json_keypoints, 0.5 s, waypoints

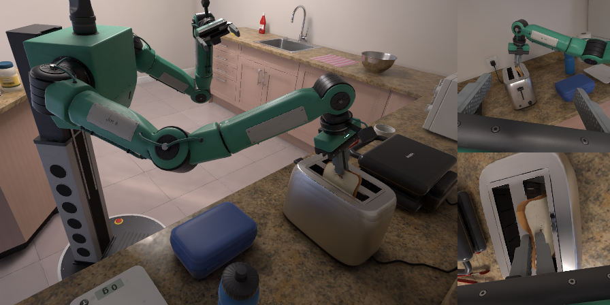R 849 -343 235, 34 7 -94, -71 -63 -31, 7. L 489 94 430, 44 -89 -11, -85 -38 -37, 110. Camera 601 -971 648, -5 84 -53, 99 9 5
{"right": {"points": [807.9, -351.5, 347.5, 858.2, -334.6, 239.1, 839.1, -351.4, 230.9]}, "left": {"points": [435.8, 201.1, 443.0, 434.0, 69.8, 405.7, 544.5, 119.1, 453.4]}}

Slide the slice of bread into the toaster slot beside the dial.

{"right": {"points": [807.7, -351.9, 350.7, 865.2, -328.4, 245.4, 831.5, -358.1, 231.0]}, "left": {"points": [447.2, 191.1, 429.4, 461.2, 67.2, 399.7, 539.3, 102.0, 428.0]}}
